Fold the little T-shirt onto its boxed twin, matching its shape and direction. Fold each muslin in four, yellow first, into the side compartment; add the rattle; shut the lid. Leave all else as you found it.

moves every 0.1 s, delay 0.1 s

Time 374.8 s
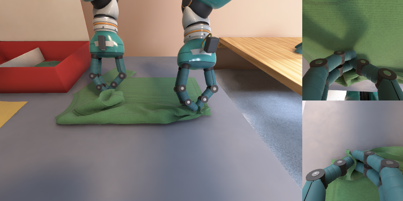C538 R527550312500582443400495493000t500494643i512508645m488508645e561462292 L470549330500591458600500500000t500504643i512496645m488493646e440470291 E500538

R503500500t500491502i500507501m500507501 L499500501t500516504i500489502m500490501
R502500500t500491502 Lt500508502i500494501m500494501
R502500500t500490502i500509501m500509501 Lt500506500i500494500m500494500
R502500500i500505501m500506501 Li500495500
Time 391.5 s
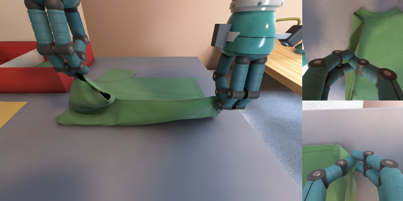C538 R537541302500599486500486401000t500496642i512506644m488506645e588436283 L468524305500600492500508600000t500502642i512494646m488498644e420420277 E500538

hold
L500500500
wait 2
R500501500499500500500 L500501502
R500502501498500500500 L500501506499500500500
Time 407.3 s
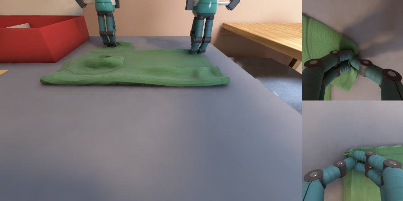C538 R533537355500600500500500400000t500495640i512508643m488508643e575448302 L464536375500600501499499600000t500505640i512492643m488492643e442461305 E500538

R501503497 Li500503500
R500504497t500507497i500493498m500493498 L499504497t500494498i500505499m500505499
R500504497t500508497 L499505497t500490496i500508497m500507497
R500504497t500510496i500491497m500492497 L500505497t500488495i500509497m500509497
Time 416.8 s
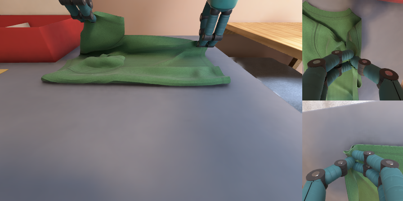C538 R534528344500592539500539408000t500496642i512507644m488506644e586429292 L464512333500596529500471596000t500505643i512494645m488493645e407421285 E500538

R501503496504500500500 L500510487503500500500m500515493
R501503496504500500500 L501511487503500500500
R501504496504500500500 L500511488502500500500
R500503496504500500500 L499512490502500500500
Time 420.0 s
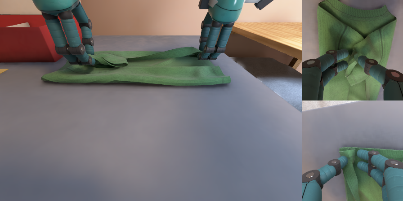C538 R534532339500594535499535406018t500482646i512517647m488517647e586431293 L464528321500597526500474597018t500518646i512483646m488483647e408426289 E500538

R500500501493500500500t500496500i500504500m500504500 L500500500496500500500t500504500i500496500m500496500e504499501
R500500501492500500500t500497500i500504500m500504500 L500500501496500500500i500496500
R500499502492500500500t500496500i500504500m500504500 L500500501496500500500t500504500i500496500m500496500
R500500501493500500500t500497500i500504500 L500500500495500500500t500504500i500496500m500496500
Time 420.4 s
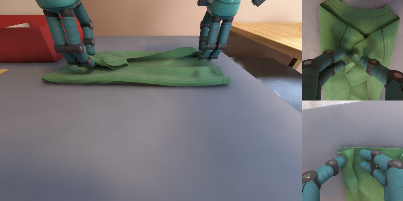C538 R534532340501597523499523403027t500477646i512522647m488522647e586433294 L464528321500598519500481598027t500523646i512478646m488478647e408426289 E500538

R500499501493500500500t500496500i500504500m500504500 L500500501496500500500t500504500i500496500m500496500
R500499500493500500500t500497500e497502502 L500500500496500500500t500503500m500497500
R500500496495500501500 L500500497497500500500
R500500491497500500500 L500500494497500501500
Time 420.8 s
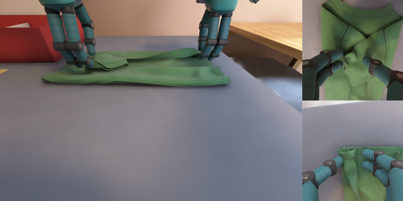C538 R534532339500599514499514401035t500473646i512525647m488525647e585434294 L464528321501599514500486599035t500527646i512475647m488475647e408427289 E500538

R500500487498500500500 L500501491
R500499486498500500500 L500501490498500500500
R501499485497500500500 L500501490497500500500
R500499484496500500500 L500500490496500500500
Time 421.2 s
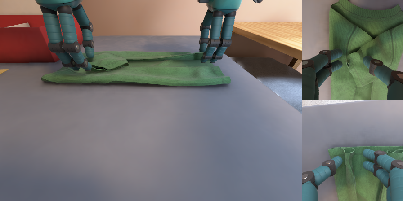C538 R534532333500599510499510401035t500473646i512526647m488526647e586433293 L464529317500600510500490600035t500527646i512474647m488474647e408427289 E500538

R500500484496500500500 L500500489496500500500
R500500485496500500500 L499500490496500500500
R500499486496500500500 L499501491496500500500
R500499488496500500500 L500500493496500500500
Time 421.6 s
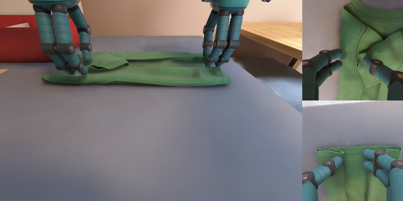C538 R534532327500600505499505400035t500473646i512526647m488526647e588432293 L464529313500600505500495600035t500527646i512474647m488474647e407428289 E500538

R500499491496500500500 L500499495496500500500
R499498494497500500500 L500499497
R499495495 L500497498
R500493496 L500493498
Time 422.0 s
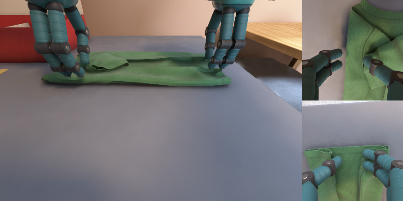C538 R534531323500600500499500400035t500473646i512526647m488526647e589432292 L464528311500600500500500600035t500527646i512474647m488474647e406428289 E500538

R500489497 L500490499
R499486498 L499489499
R499485498e500490495 L499488500499500500500
R499485498 L499488500e498493495
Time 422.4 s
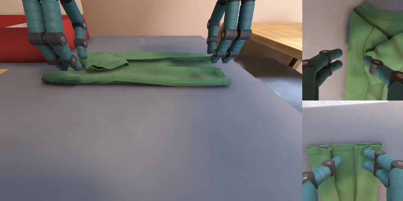C538 R534525322500600500499500400035t500473646i512526647m488526647e589429290 L463523310500600500500500600035t500527646i512474647m488474647e405426287 E500538

R499484499 L499488500e499492495
R499485500 L500488499
R499487500 L500489500
R499489500 L499491500
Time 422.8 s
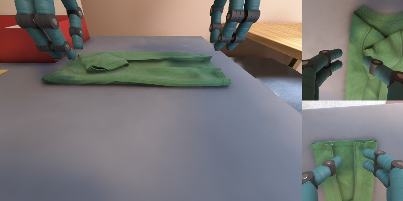C538 R533519322500600500499500400035t500473646i512526647m488526647e590426288 L463519310500600500500500600035t500527646i512474647m488474647e404423285 E500538

R499493500 L499495500
L500498500
hold
hold
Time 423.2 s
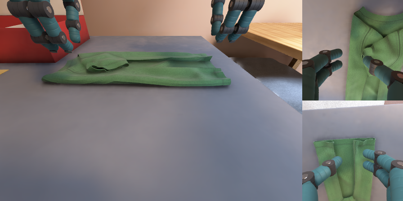C538 R533517322500600500499500400035t500473646i512526647m488526647e590425288 L463517310500600500500500600035t500527646i512474647m488474647e404423284 E500538

R500501502t500501500i500499500m500499500 L499501501500494500500t500499500i500501500m500501500
R500503503 L498502501500487500500
R500504504 L497502500500484500500
R500504505 L497501500500484500500
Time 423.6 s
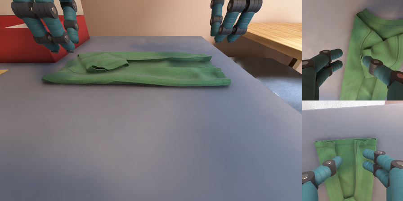C538 R533518323500600500499500400034t500474646i512525647m488525647e590426288 L462518310500600500482500598034t500526646i512475647m488475647e404422284 E500538

R500505506 L497501501500484500500
R500506506499499500500 L497501501500483500500
R500506505 L497502501500482500500e502495498
R500506505500500500500 L497502500500482500500
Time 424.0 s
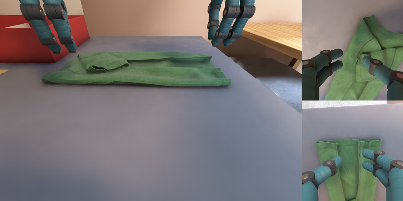C538 R533521325500600499500499400034t500474646i512525647m488525647e589428290 L461518310500600500461500592034t500526646i512475647m488475647e404421283 E500538

R500507505 L497501500500482500500
R500508505 L497501500500481500500e496502499
R499508505 L497502501500481500500e493506500
R499508504 L496502501500481500500
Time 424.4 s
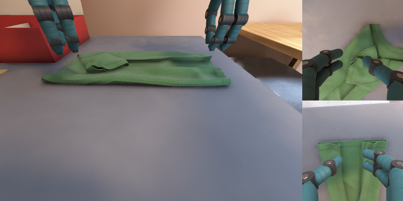C538 R533524327500600499500499400034t500474646i512525647m488525647e587430292 L460519311500600500437501577034t500526646i512475647m488475647e402422283 E500538

R500508503 L497502501500481500500
R501508502 L497501501501481500500
R500508501 L497501501500481501500
R500508500 L496502500500481500500
